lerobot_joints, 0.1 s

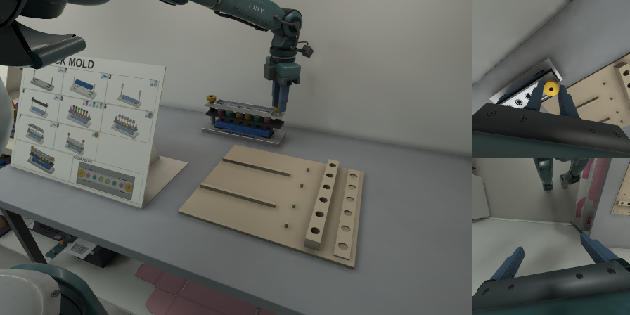R joints -39 137 81 112 -46 100 -110, 317 -153 492, 0 0 -100, 0 100 0, 110. L joints 47 86 -71 53 -78 69 -11, 302 718 116, 0 0 -100, 41 -91 0, 28. Torso joints 494. Base. Camera 246 -42 425, -7 84 -54, 100 8 0
{"right_j1.pos": -39.4, "right_j2.pos": 137.3, "right_j3.pos": 81.3, "right_j4.pos": 112.0, "right_j5.pos": -45.9, "right_j6.pos": 100.2, "right_j7.pos": -109.5, "right_grip.pos": 100, "left_j1.pos": 46.7, "left_j2.pos": 86.0, "left_j3.pos": -70.6, "left_j4.pos": 53.3, "left_j5.pos": -77.6, "left_j6.pos": 69.3, "left_j7.pos": -11.2, "left_grip.pos": 26, "t1.pos": 493.6, "forward.pos": 0.0, "left.pos": 0.0, "turn_left.pos": 0.0}

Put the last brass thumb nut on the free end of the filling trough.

{"right_j1.pos": -39.4, "right_j2.pos": 137.3, "right_j3.pos": 81.3, "right_j4.pos": 112.0, "right_j5.pos": -45.9, "right_j6.pos": 100.2, "right_j7.pos": -109.5, "right_grip.pos": 100, "left_j1.pos": 46.2, "left_j2.pos": 86.1, "left_j3.pos": -70.2, "left_j4.pos": 53.4, "left_j5.pos": -77.7, "left_j6.pos": 69.2, "left_j7.pos": -24.5, "left_grip.pos": 16, "t1.pos": 493.6, "forward.pos": 0.1, "left.pos": 0.1, "turn_left.pos": 0.0}
